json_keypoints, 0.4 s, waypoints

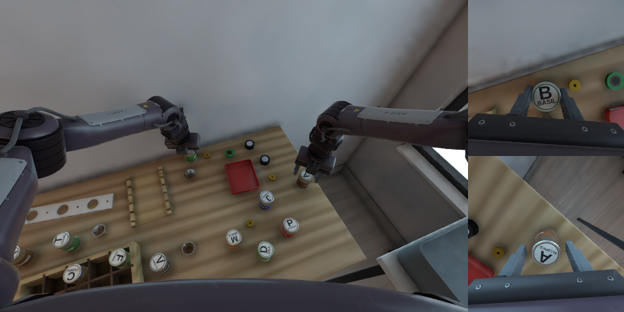R 521 -259 66, 0 0 -100, -42 -91 0, 66. L 636 172 64, 31 -1 -95, -4 -100 0, 46. Base. Head 0 55. Camera 130 -1 748, 57 0 -82, 0 -100 0
{"right": {"points": [521.0, -259.4, 185.7, 539.0, -220.2, 65.8, 502.9, -297.9, 65.6]}, "left": {"points": [598.6, 173.4, 178.3, 634.2, 139.1, 64.2, 637.0, 204.5, 64.2]}, "base": [0.0, 0.0, 0.000], "head": [-0.003, 0.958]}

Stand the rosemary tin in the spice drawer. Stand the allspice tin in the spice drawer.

{"right": {"points": [520.7, -259.4, 185.8, 532.7, -233.2, 65.9, 508.8, -284.7, 65.7]}, "left": {"points": [597.8, 173.1, 178.4, 633.7, 142.7, 64.3, 636.2, 200.1, 64.3]}, "base": [0.0, 0.1, 0.000], "head": [-0.004, 0.956]}
